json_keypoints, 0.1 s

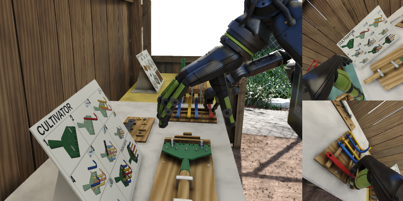R 334 -494 28, 4 -32 -95, 100 1 4, 1, tips 15 35 124, 16 59 125, 7 44 65, -10 41 58, -21 40 53. L 401 327 273, 0 0 -100, -100 0 0, 96, tips 15 12 123, 21 -106 124, 4 -106 125, -13 -107 122, -28 -104 102. Base. Camera 406 814 451, 16 -95 -28, -99 -16 -1
{"right": {"points": [328.8, -455.6, 141.9, 323.0, -494.2, 28.0, 344.4, -494.1, 28.8], "thumb": [15.2, 34.8, 123.9], "index": [16.5, 58.5, 125.1], "middle": [6.6, 43.9, 64.8], "ring": [-9.7, 40.7, 57.8], "little": [-21.3, 39.6, 52.7]}, "left": {"points": [401.6, 327.1, 393.1, 343.4, 327.2, 273.2, 459.4, 327.3, 273.0], "thumb": [15.1, 12.0, 123.1], "index": [21.1, -105.7, 124.2], "middle": [4.0, -106.2, 125.3], "ring": [-12.5, -106.9, 121.5], "little": [-28.1, -104.4, 102.2]}, "base": [0.0, 0.0, 0.000]}

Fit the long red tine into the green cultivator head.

{"right": {"points": [328.9, -453.7, 158.0, 323.9, -492.5, 44.1, 343.9, -492.3, 45.0], "thumb": [18.1, 58.7, 113.9], "index": [20.5, 35.5, 114.1], "middle": [6.6, 44.9, 63.4], "ring": [-9.8, 40.9, 57.6], "little": [-21.3, 40.4, 51.8]}, "left": {"points": [401.9, 327.0, 393.1, 343.7, 327.0, 273.2, 459.7, 327.1, 273.0]}}
